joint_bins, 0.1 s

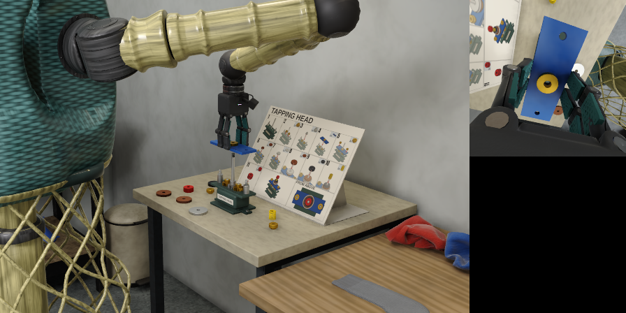R joints 107 49 58 131 -94 -69 -2, 543 -162 209, 0 0 -100, -99 15 0, 56. Torso joints 829. Base. Camera -811 -1478 708, 69 67 -28, 70 -72 1

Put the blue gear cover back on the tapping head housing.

127 128 127 128 127 129 128 104 128 128 128 128
